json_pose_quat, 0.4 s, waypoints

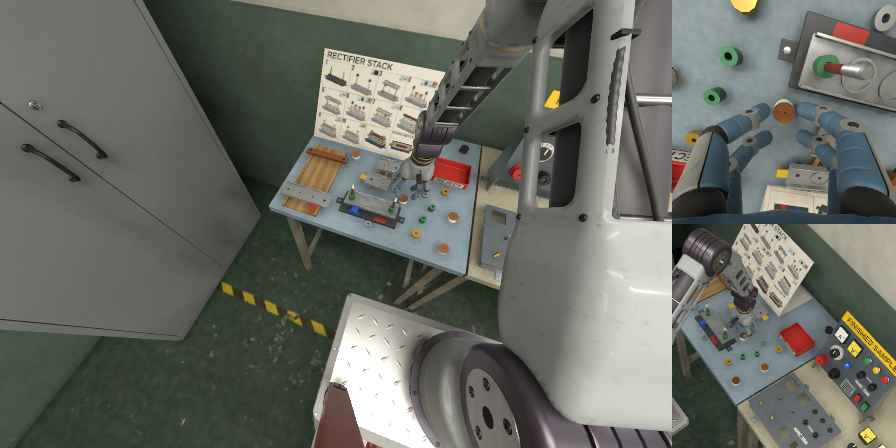R 704 132 877, 0 0 -100, -21 98 0, 29, tips 18 -22 147, 18 23 147, -18 23 146, -18 -22 146. Camera 187 210 1502, 46 15 -88, 31 -95 0
{"arm": {"position": [0.704, 0.132, 0.877], "rotation": [0.000, 0.104, -0.995, -0.001], "gripper": 0.029, "thumb": [0.018, -0.022, 0.147], "index": [0.018, 0.023, 0.147], "middle": [-0.018, 0.023, 0.146], "ring": [-0.018, -0.022, 0.146]}}

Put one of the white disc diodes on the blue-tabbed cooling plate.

{"arm": {"position": [0.704, 0.132, 0.841], "index": [0.018, 0.023, 0.146], "ring": [-0.018, -0.023, 0.146]}}
